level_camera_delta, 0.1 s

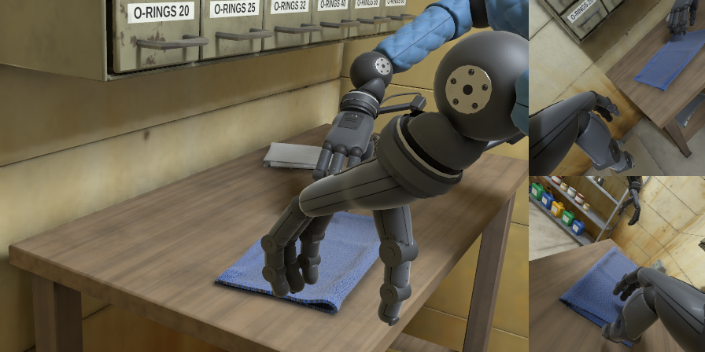R 153 348 998, -5 99 -10, -42 -11 -90, 53, tips 17 12 124, 27 82 124, 6 82 124, -16 82 121. L 83 263 512, 0 100 0, 77 0 -64, 70, tips 17 -3 123, 27 -90 125, 6 -90 125, -16 -90 121. Camera 1222, 2 31 95, 100 -5 0

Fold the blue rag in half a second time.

R500500500500500500501t500500500i500500500m500500500r500500500 L500500500t500500500i500500500m500500500r500500500
